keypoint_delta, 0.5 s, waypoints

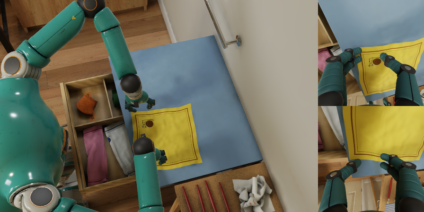R 40 1364 368, 15 99 6, 94 -16 30, 44, tips 0 -32 146, 12 30 147, -12 30 147. L -7 1361 602, 17 99 4, 99 -17 1, 42, tips 0 30 146, 12 -29 147, -12 -29 147. Base. Camera 2180, 4 91 41, 100 -5 0

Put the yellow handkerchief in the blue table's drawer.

R623504540470494495466512484t500501500i500500500m500500500 L638506500469513501461495478t500500500i500500500m500500500
